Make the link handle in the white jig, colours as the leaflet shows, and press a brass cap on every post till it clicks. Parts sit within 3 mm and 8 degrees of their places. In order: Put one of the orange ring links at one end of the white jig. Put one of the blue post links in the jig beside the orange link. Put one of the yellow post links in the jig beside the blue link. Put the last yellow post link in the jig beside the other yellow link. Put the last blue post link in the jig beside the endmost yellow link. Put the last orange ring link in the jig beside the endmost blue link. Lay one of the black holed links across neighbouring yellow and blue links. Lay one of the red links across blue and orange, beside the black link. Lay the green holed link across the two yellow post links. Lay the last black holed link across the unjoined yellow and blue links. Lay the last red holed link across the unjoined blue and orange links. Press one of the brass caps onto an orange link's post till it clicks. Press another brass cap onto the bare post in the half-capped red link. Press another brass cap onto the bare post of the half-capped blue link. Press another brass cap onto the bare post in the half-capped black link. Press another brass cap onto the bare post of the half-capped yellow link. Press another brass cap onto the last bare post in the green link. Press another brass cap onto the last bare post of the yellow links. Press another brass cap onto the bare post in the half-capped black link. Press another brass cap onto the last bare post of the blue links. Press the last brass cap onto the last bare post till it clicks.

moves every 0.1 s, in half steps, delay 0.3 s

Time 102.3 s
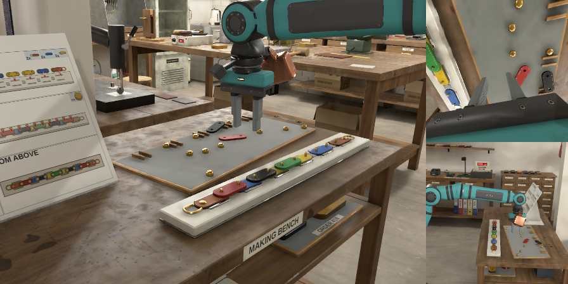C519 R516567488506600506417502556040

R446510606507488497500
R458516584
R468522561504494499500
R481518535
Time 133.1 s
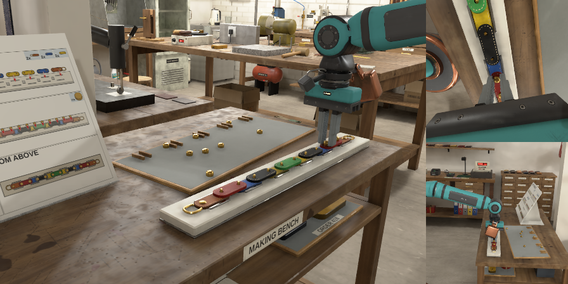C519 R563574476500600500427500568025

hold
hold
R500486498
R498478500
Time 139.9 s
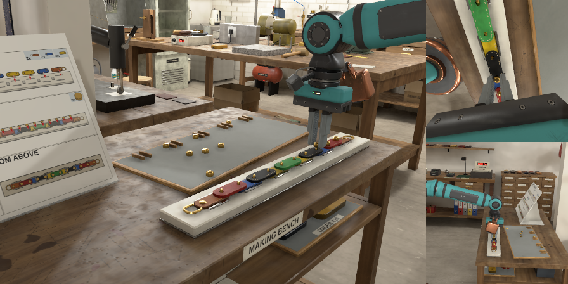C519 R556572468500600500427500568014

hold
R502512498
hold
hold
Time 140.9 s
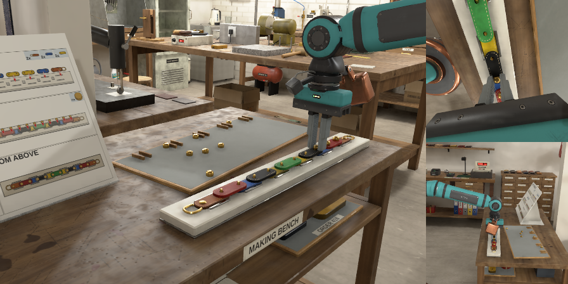C519 R556574468500600500427500568025

hold
hold
R500486498
R500476500
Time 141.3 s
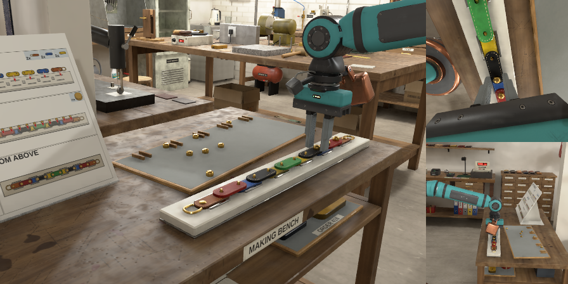C519 R556573468500600500427500568025

R492472509
R483474523
R467480547
R451484568
R436488590
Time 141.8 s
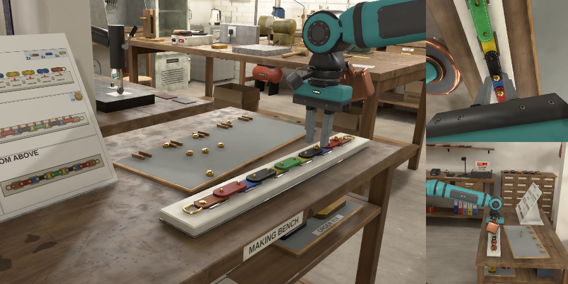C519 R555570469500600500427500568025

R426492602
R420496609
R416496612
R415498614
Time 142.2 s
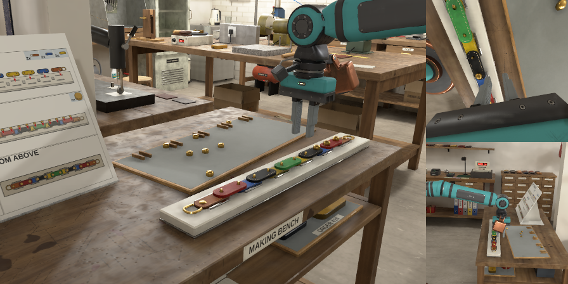C519 R547568481500600500427500568025

R417498615
R417498615
R417498615
R415498614
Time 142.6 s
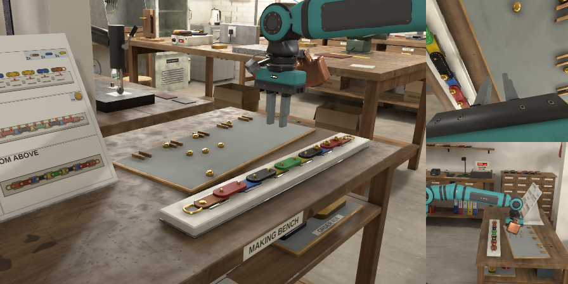C519 R534568498500600500426500568025

R416500612
R421504605
R429508595
R445514575
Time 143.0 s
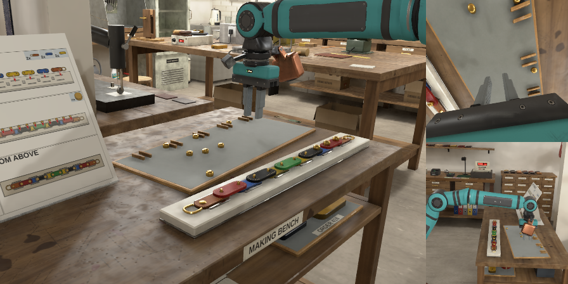C519 R522568515500600500426500568025

R461518556
R478516532
hold
hold
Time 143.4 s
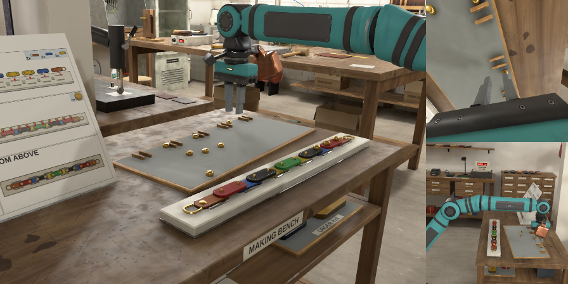C519 R512570529500600500426500568025

hold
hold
R498510498
R499524496
R499532496
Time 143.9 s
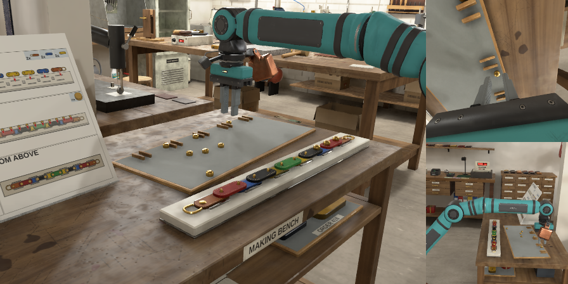C519 R511572531500600500426500568025

R501530496
R503522496
R502514498
hold
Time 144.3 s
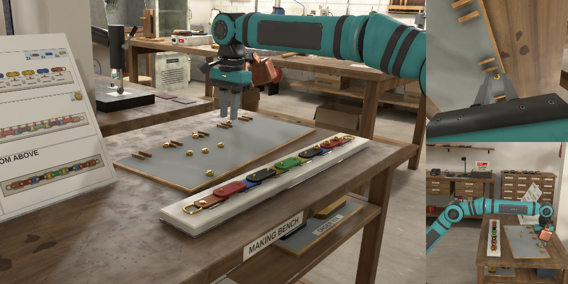C519 R510576531500600500426500568025

hold
R501500496
R501498496500500500475
hold
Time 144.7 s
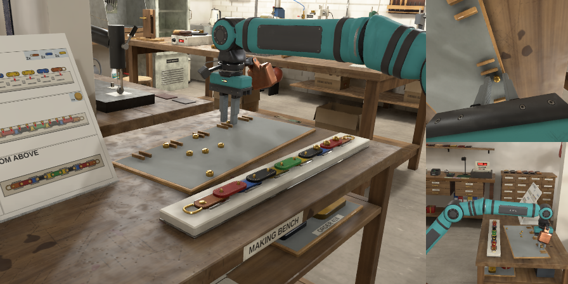C519 R510578531500600500427500568025

hold
hold
hold
hold
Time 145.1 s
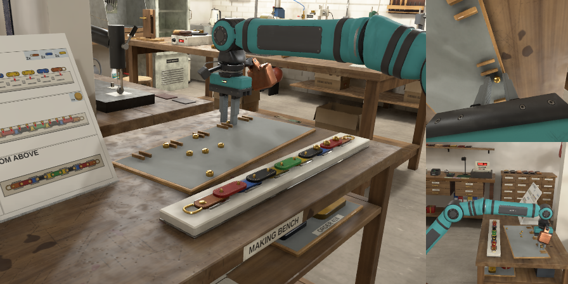C519 R510578530500600500427500568023

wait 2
R500486498
R503472496
R509458485
R518448469
R531450443
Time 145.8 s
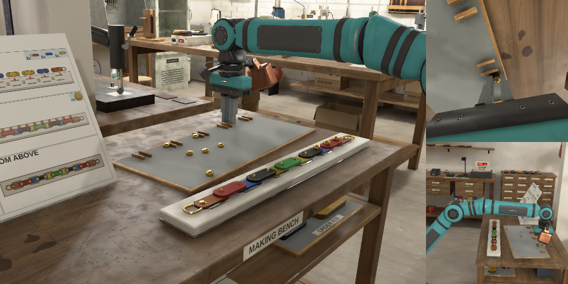C519 R510577531500600500427500568014

R542456418
R554468396
R563478380
R569488371
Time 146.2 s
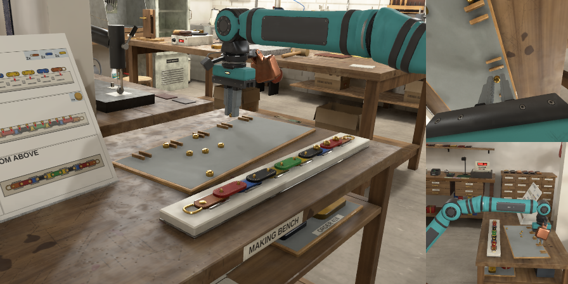C519 R514571524500600500427500568014

R572494367
R572496365
R574496367
R572496365
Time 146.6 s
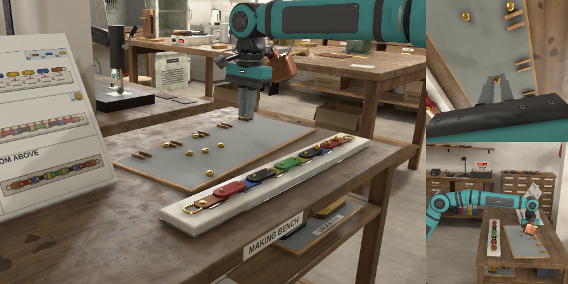C519 R524568504499600500427499568014

R572496365
R572496365
R572498367
R566498376
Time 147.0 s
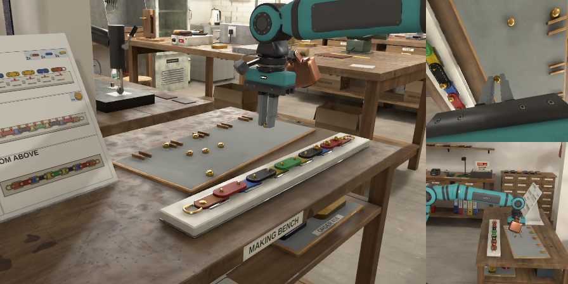C519 R534568487499600500427499568014

R559500389
R549502412
R537504434
R524502458
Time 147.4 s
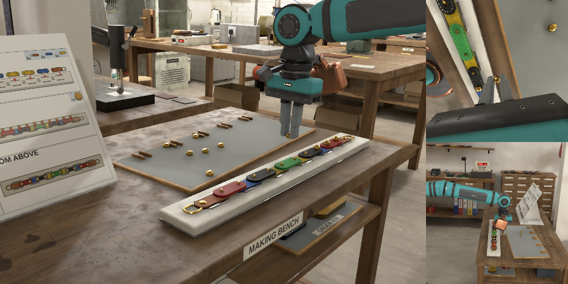C519 R544568469499600500427499568014

hold
hold
hold
hold
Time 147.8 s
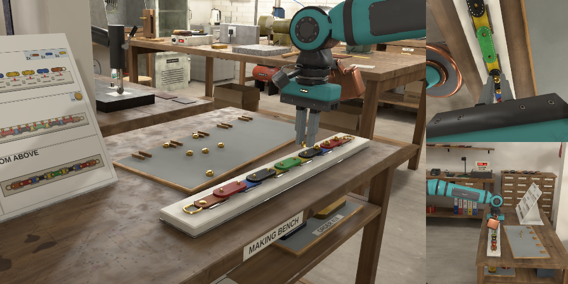C519 R548569460500600500427500568014

R500498498
R500502498
R502506498
R502510498
R502512498
R502514498
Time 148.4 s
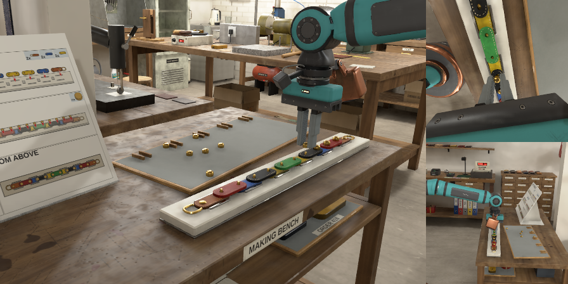C519 R548570460500600500427500568014

R500514498
R500514498
R500512498
R502512498
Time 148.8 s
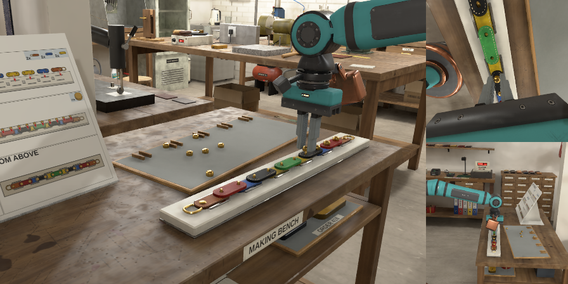C519 R548572460500600500427500568014

R502512498
hold
R500512498
R500510498500500498500
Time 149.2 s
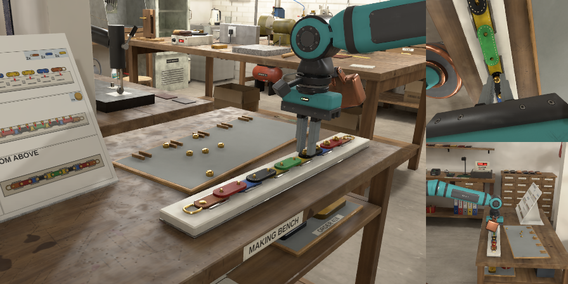C519 R548573460499600500427499568014

hold
hold
hold
R500504498
R500498498500500500511
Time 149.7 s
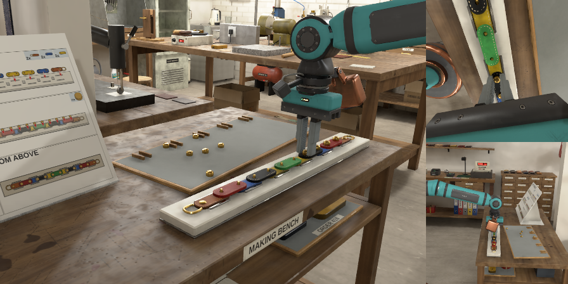C519 R548573460500600500427500568014

hold
R502494498
hold
R502494498
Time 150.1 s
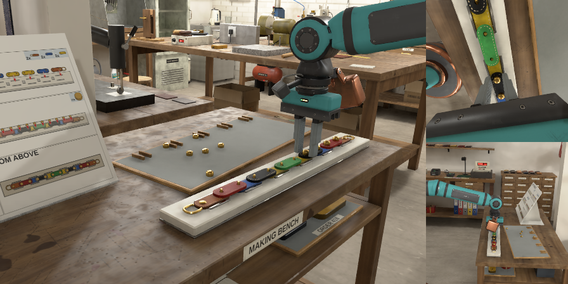C519 R548574460500600500426500568025

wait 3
R502486498
R500476500
R487472506
R471474515
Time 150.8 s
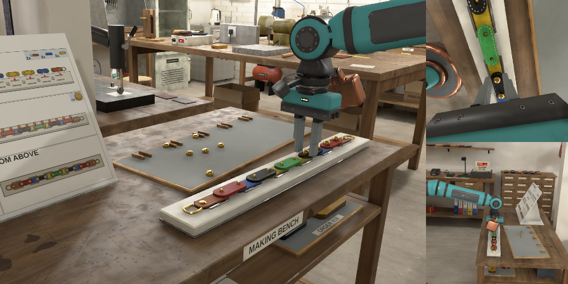C519 R548573460500600500426500568025

R442480528
R417484543
R392488555
R376494564
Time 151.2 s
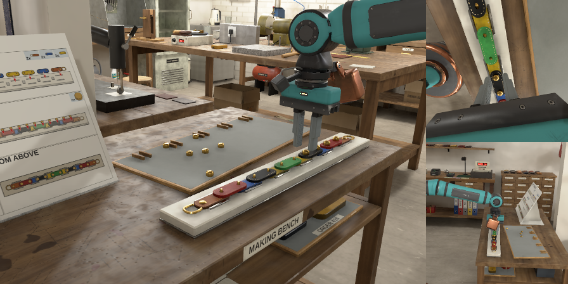C519 R546570461500600500426500568025

R367496569
R365500568
R372504565
R385508558
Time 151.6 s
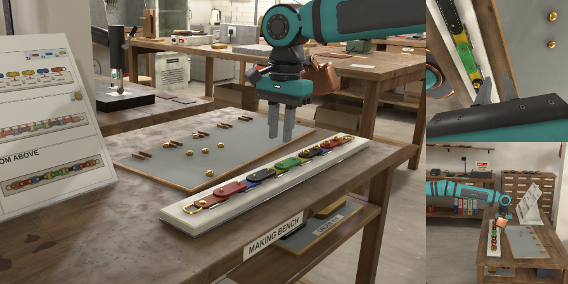C519 R530568469501600500426500568025

R408514546
R433518534
R460516519
hold
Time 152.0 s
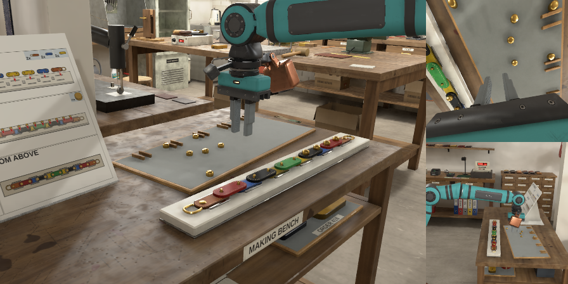C519 R512569479501600500426501568025

R491502502
R498498500
hold
hold
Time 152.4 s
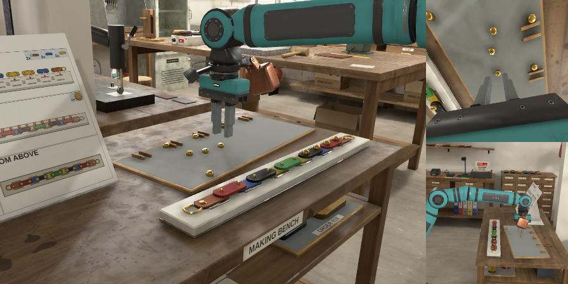C519 R505572483500600500426500568025

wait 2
R503512496
R501526496
R501532496
R501530496
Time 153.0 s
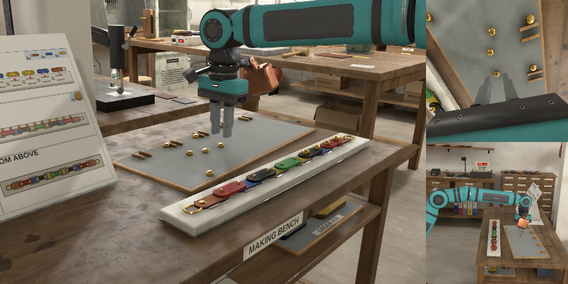C519 R505572483500600500426500568025

R502522498
R502516498
hold
hold
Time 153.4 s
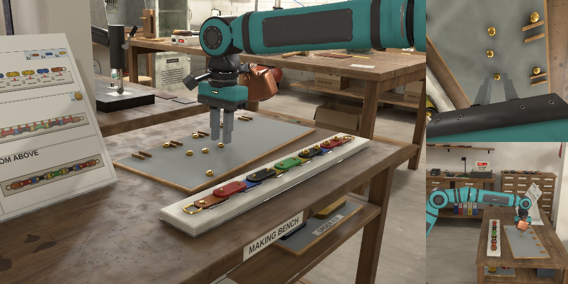C519 R504576483500600500426500568025

hold
R500498498500500500475
hold
hold
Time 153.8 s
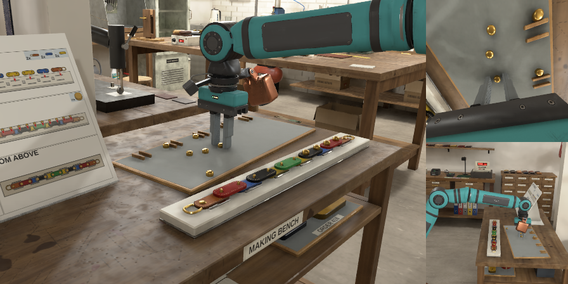C519 R505578483500600500426500568025

hold
hold
hold
R503484496
R505472495
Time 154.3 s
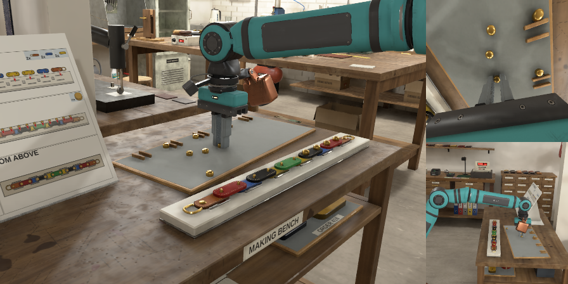C519 R504578483500600500426500568013

R514458488
R527450477
R549450458
R571456438
R592468422
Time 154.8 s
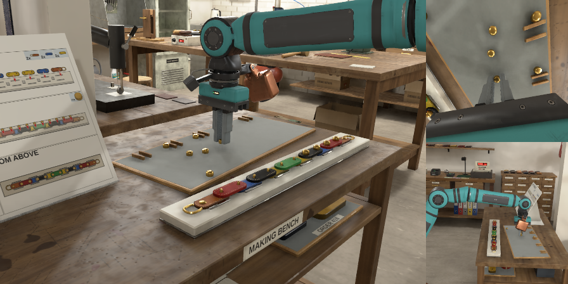C519 R506574482500600500426500568013

R604480410
R613488405
R614494403
R609498409
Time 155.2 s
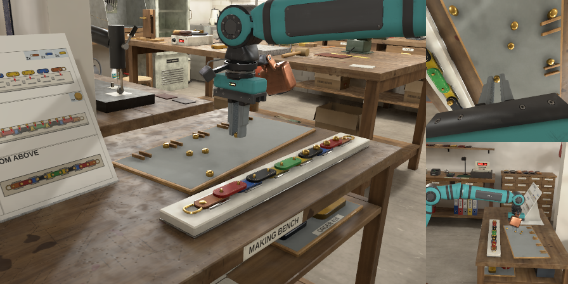C519 R519569470500600500427500568013

R599500417
R580502434
R558504450
R536504468
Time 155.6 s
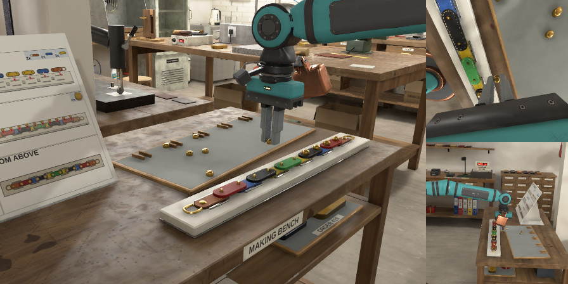C519 R533568458500600500427499568013

hold
hold
hold
hold
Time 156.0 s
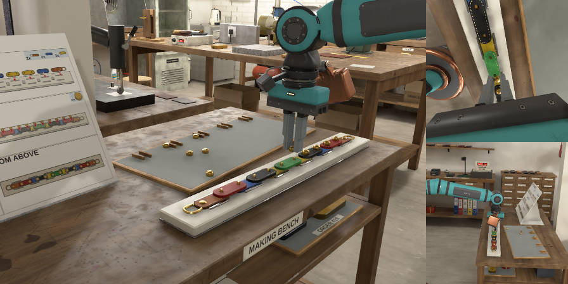C519 R541569452500600500426500568013

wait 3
R502496500
hold
hold
R502500500
R502506500
R502510500
R502512498
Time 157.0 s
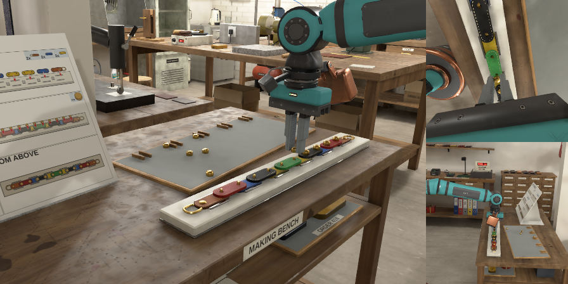C519 R541569452500600500426500568013

R502512498
R502512498
R502512498
R502512498
